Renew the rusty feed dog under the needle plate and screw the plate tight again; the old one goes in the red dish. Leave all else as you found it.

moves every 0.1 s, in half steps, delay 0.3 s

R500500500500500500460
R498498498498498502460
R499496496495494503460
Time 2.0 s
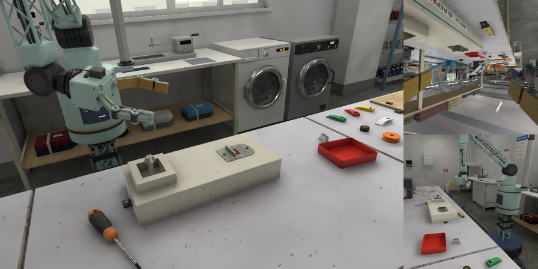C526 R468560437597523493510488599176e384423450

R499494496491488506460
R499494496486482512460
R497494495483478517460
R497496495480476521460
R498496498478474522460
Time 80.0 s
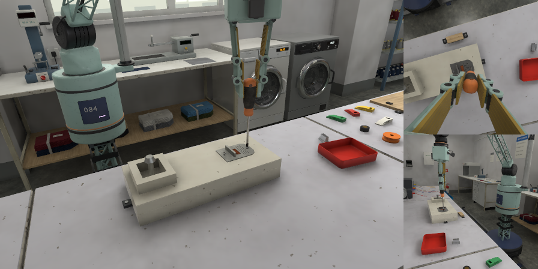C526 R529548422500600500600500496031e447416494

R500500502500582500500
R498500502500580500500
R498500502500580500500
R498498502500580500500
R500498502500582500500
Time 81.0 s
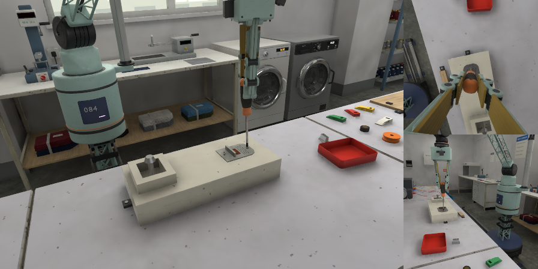C526 R528548423500600500502500400031e447415494

R502500500500580500500
R502500500500580500500
R500500502500582500500
R500500502500582500500
R502500502500580500500
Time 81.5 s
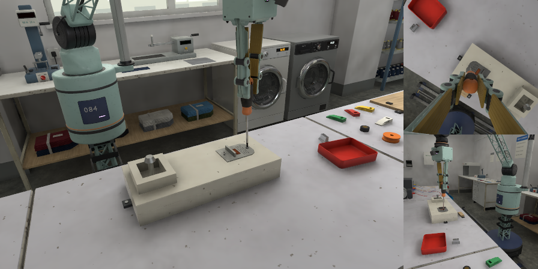C526 R528548423500600500432500427031e447415494

R502500500500580500500
R502500500500582500500
R502500500500582500500
R502500500500580500500
R502502500500580500500
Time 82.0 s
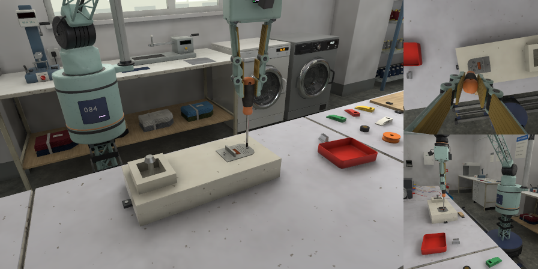C526 R529548423500600500400500493031e447415494

R502502498500582500500
R500504498500582500500
R500504498500580500500
R500504500500576500500
R500504500500550500500
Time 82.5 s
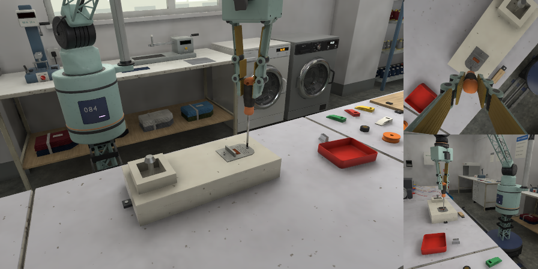C526 R529548423500600500423500564031e448416494

R500504500500520500500
hold
hold
R500502500500464500500
R500502502500430500500
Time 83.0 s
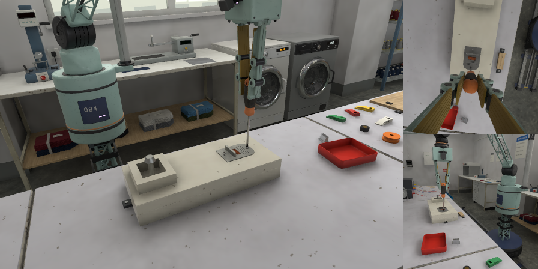C526 R529548423500600500459500591031e448416494

R500502502500416500500
R498502502500414500500
R498502500500414500500
R498502500500416500500
R498502500500416502500
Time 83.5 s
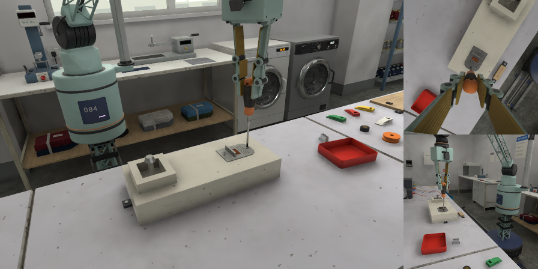C526 R529548423500600500422500562031e448416494

R498502500498416502500
R498502500500416500500
R498502498500416500500
R500502498500416500500
R500502500498418502500
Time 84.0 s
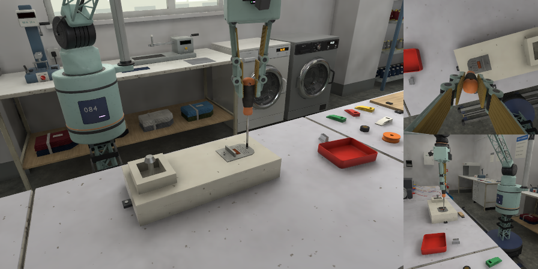C526 R529548424500600500401500488031e447415494

R500502500498416500500
R498502498500416500500
R498502498500416500500
R500502498500418500500
R500502500498416500500
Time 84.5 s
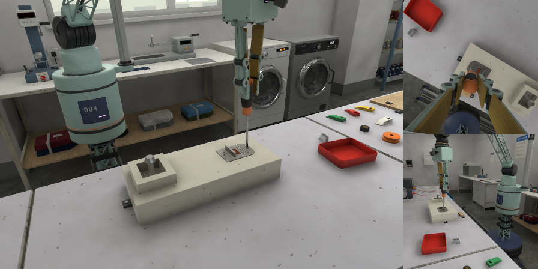C526 R528548423500600500438500421031e447415494

R500502498498416500500
R500502498500416500500
R500502498500418500500
R502502498500418500500
R500502500498416500500
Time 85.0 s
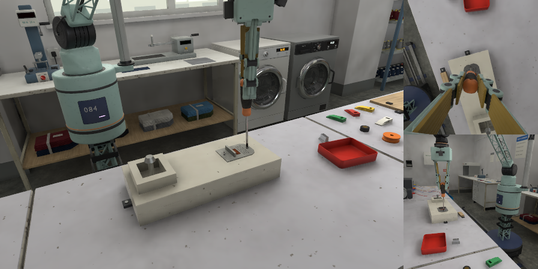C526 R528548423500600500511500401031e447415494

R502502498500416500500
R502502498500416500500
R502502498500416500500
R502502500500418500500
R502502500500418500500
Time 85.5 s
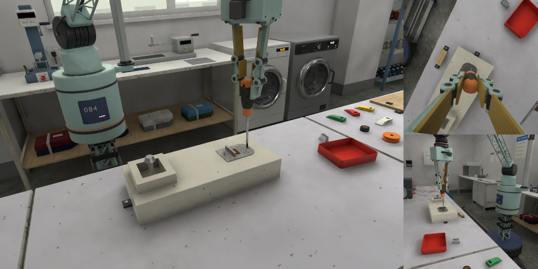C526 R528548422500600500578500437031e447416494

R502502500500416500500
R502502500500416500500
R502502500500418500500
R502502500500418500500
R500502500500434500500
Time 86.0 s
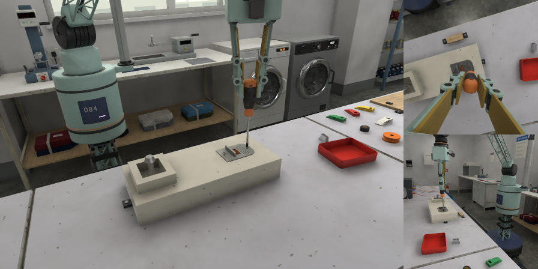C526 R529548422500600500599500511031e448416494

R500502500500468500500
hold
hold
hold
R500500498500516500500
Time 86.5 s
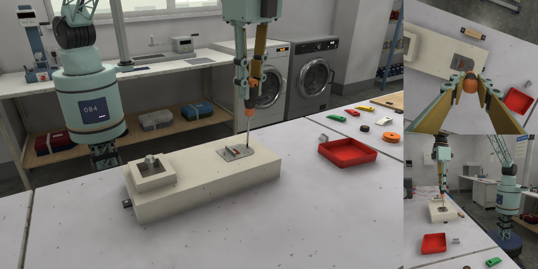C526 R529548422500600500581500559031e448416494

R500496498500534500500
R500496498500556500500
R498496500500572500500
R498498500500580500500
R498498500500582500500
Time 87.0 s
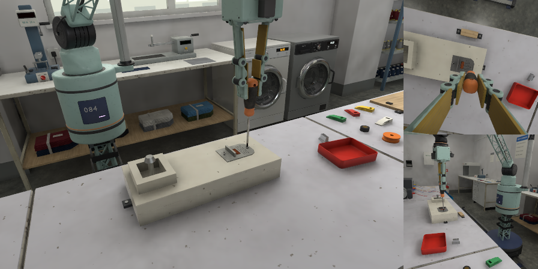C526 R529548422500600500589500545031e448416494

R498500500500582500500
R498500500500580500500
R498498500500580500500
R498498502500580500500
R500500502500582500500
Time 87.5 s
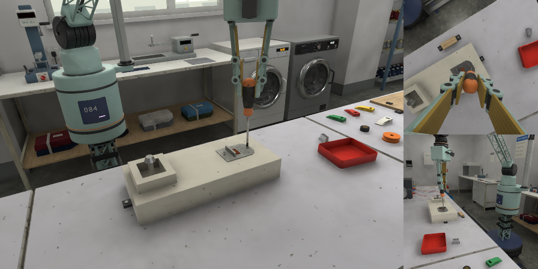C526 R529548422500600500598500479031e447416494

R500500502500582500500
R500500502500580502500
R498500502500580500500
R500500502500580500500
R498500502500580500500
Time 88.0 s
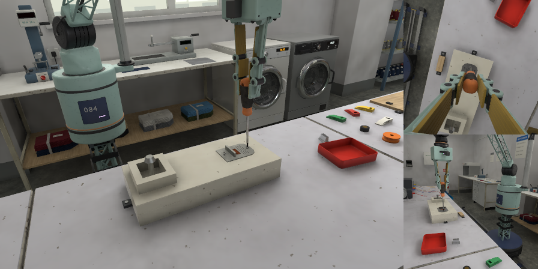C526 R528547422500600500550500413031e447415494

R500500502500582500500
R500500502500582500500
R502498502500580500500
R502500502500580500500
R502500502500582500500
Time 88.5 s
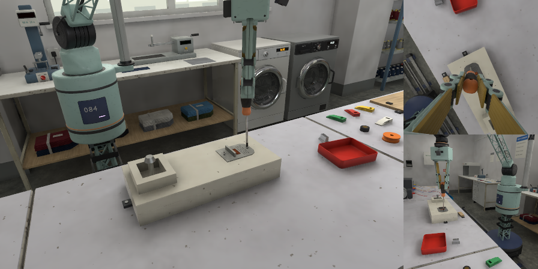C526 R528548423500600500477500403031e447415494

R500500500500582500500
R500498500500580500500
R502500500500580500500
R502500500500582500500
R502500500500582500500
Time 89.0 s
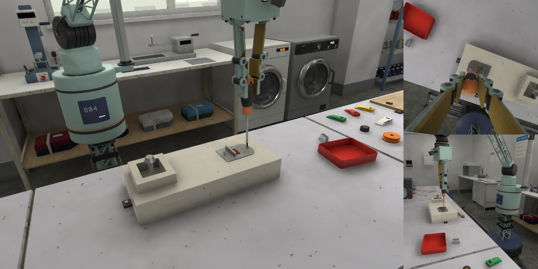C526 R528547423500600500416500445031e447415494

R502500500500580500500
R502500500500580500500
R502502500500582500500
R502502500500582500500
R502504500500580500500
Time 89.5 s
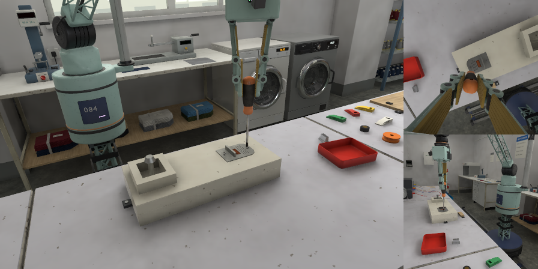C526 R529548423500600500402500517031e448415494

R500504498500580500500
R500504498500580500500
R500504498500564500500
R500502500500532500500
hold
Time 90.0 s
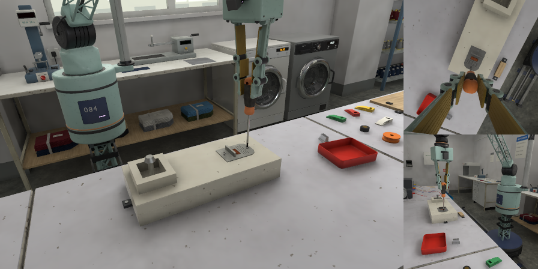C526 R529548423500600500441500580031e448416494

hold
hold
R500502500500464502500
R500502500500430500500
R498502502500416500500
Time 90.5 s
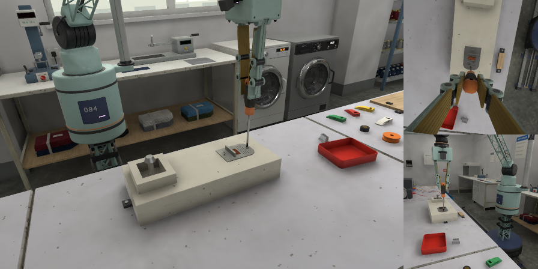C526 R529548423500600500459500591031e448416494

R498502502500416500500
R498502502498414500500
R500502500500416502500
R498502498500416502500
R498502498500416500500
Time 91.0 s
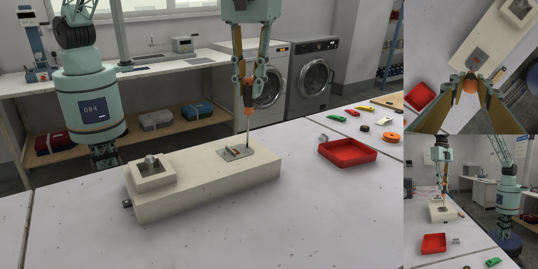C526 R529548423500600500413500549031e447415494

R496502499498416500500
R498502500498416500500
R500502500500416502500
R500502498500416502500
R498502498500416500500
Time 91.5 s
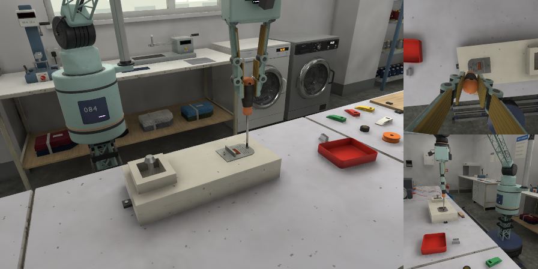C526 R528548423501600500404501473031e447415494

R498502498498418500500
R498502498498418500500
R500502498498416502500
R500502498500416502500
R500502498500416500500
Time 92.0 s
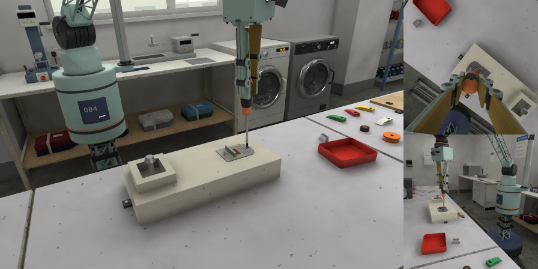C526 R528548423500600500451500413031e447415494

R500502498500416500500
R500502498498418500500
R502502498498418500500
R500502498500416500500
R502502498500416500500
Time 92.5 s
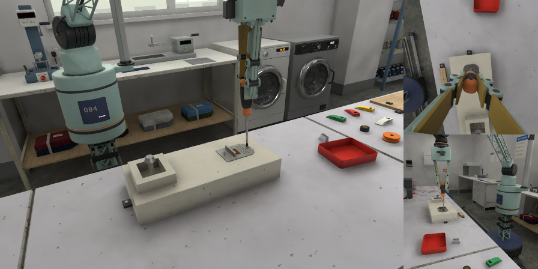C526 R528548422500600500526500404031e447416494

R502502498500416500500
R502502500498416500500
R502502500500416500500
R502502500500418500500
R502502500500418500500
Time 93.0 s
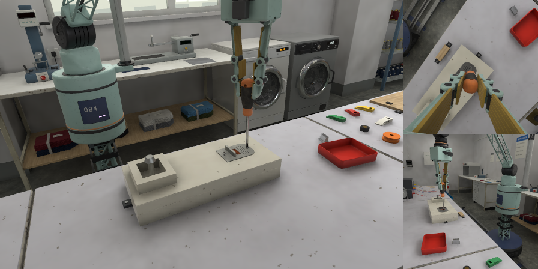C526 R529548422500600500587500450031e448416493

R502502500500416500500
R500502500500416500500
R502502500500416500500
R500502500500436500500
R500502500500468500500
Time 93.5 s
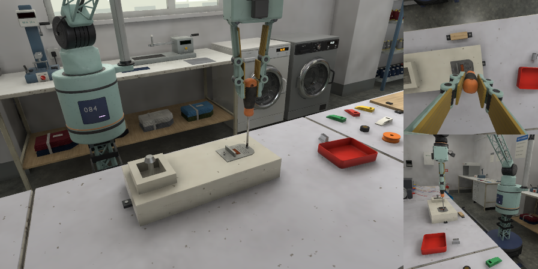C526 R529548422500600500597500526031e448416494

hold
hold
hold
R500500500500518500500
R500496498500536500500
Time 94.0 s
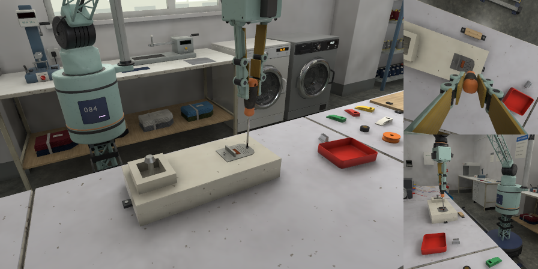C526 R529548422500600500580500560031e448416494

R500496498500556500500
R498496498500572500500
R498498500500580500500
R498498500500582500500
R498500500500582500500
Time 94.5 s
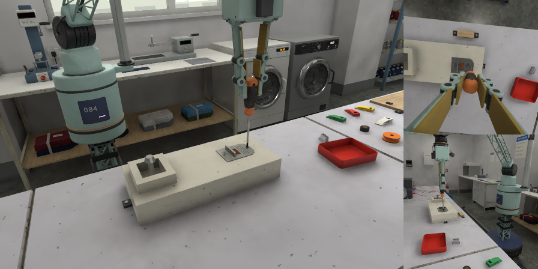C526 R529547422500600500595500532031e448416494

R498500500500580500500
R498498502500580500500
R500498502500582502500
R500500502500582500500
R500500502500580500500
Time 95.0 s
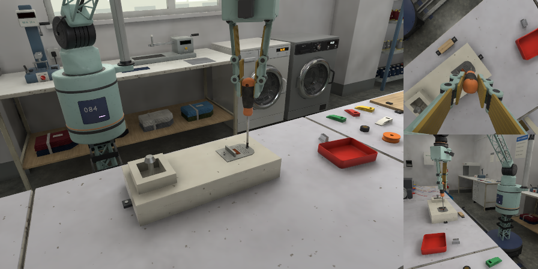C526 R529547422500600500591500458031e447416494

R498498502500580500500
R498500502500580500500
R500500502500582500500
R500500502500582500500
R500500502500580500500
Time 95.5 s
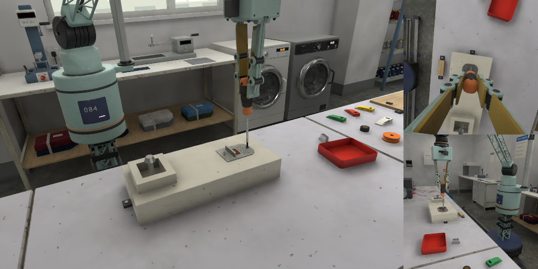C526 R528547422500600500537500407031e447415494

R500500502500580500500
R500498502500582500500
R502500502500582500500
R502500500500580500500
R502500500500580500500
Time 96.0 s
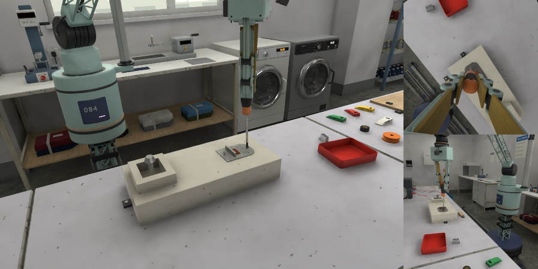C526 R528547423500600500463500407031e447415494

R500500500500580500500
R500500502500582500500
R502500502500582500500
R502500500500580500500
R502500500500580500500
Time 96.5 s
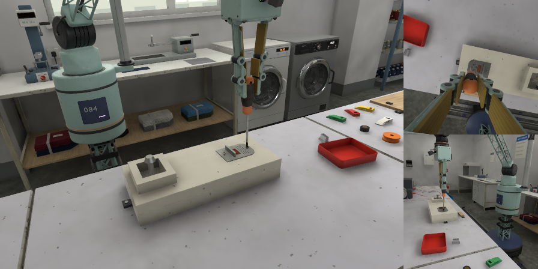C526 R528547423500600500409500458031e447415494

R502500500500582500500
R502502500500582500500
R502502498500580500500
R500504498500580500500
R500504498500582500500
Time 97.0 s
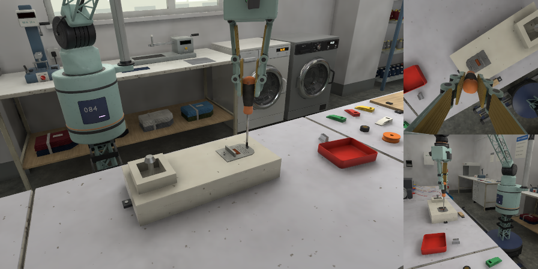C526 R529547423500600500405500533031e448415494

R500504500500582500500
R502504500500562502500
R502502500500530502500
hold
hold
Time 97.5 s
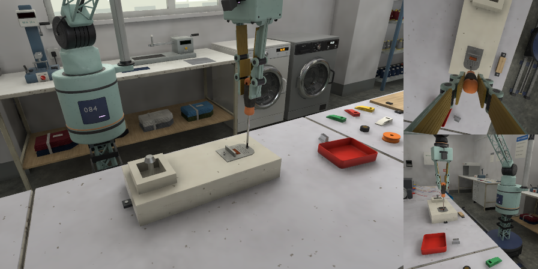C526 R529548423500600500453500588031e448416494

hold
R498502500500464500500
R498502502500430500500
R498502502500416500500
R500502500500416500500
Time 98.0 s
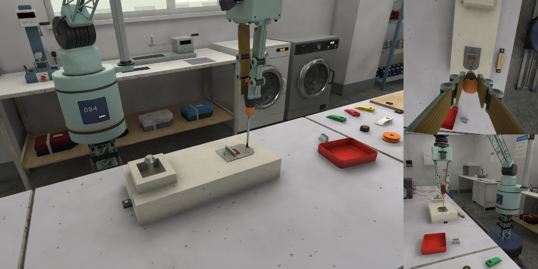C526 R529548423500600500457500590031e448416494

R500502500500416500500
R498502500500416500500
R498502500500416500500
R498502500500416500500
R498502500500416500500
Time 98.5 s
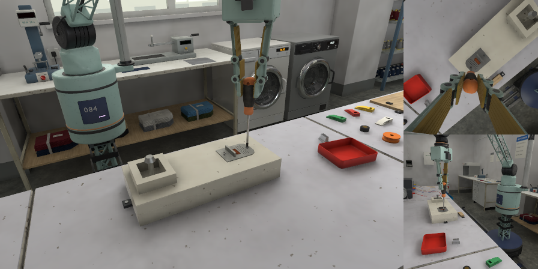C526 R529548423500600500406500535031e448416494

R498502500498416500500
R498502500498416500500
R500502500500416502500
R500502498500418502500
R500502498500418500500
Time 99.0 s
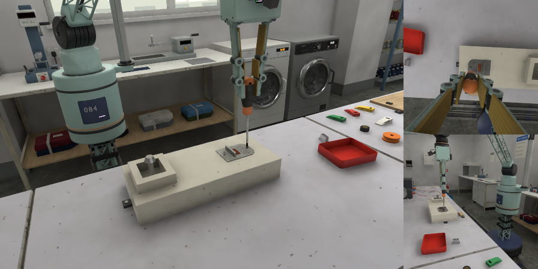C526 R528548423501600500409501458031e447415494

R498502498500416500500
R500502498500416500500
R500502498498416500500
R500502500498416500500
R500502498500416500500
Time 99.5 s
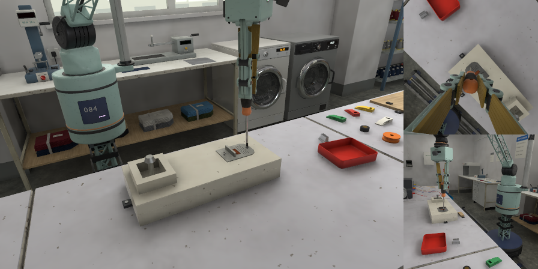C526 R528548423500600501465501406031e447415494

R500502498500418500500
R500502498500418500500
R500502500498416500500
R502502498500416502500
R502502498500416500500
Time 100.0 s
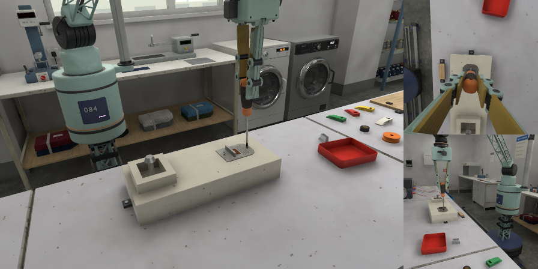C526 R528548422500600500541500409031e447416494

R502502498500416500500
R502502500500416500500
R502502500500418500500
R502502500500418500500
R502502500500416500500
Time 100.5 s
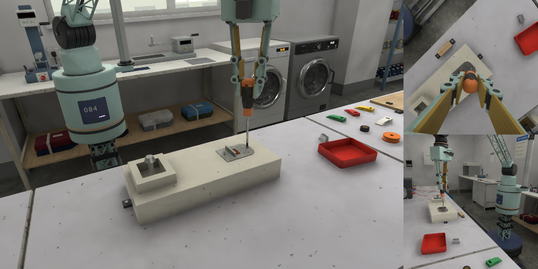C526 R529548422500600500593500464031e447416493

R502502500500416500500
R502502500500416500500
R500502500500436500500
R500502500500468500500
hold
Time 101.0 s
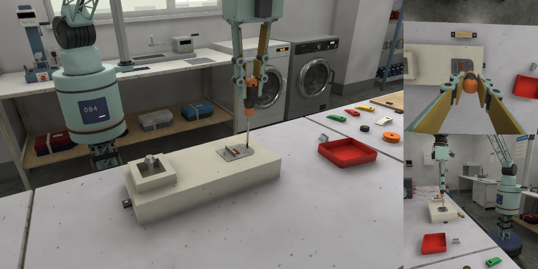C526 R529548422500600500594500533031e448416494

hold
hold
R500498500500516502500
R500496500500536502500
R500496498500556500500
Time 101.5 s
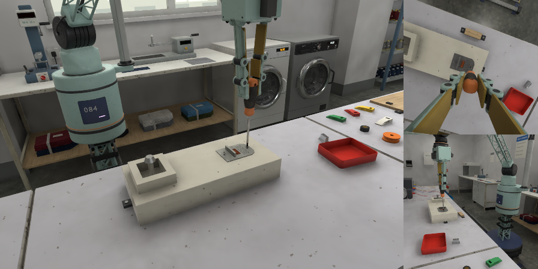C526 R529548422500600500580500560031e448416494

R498496498500572500500
R498498500500580500500
R498500500500582500500
R500500500500582500500
R498498500500582500500
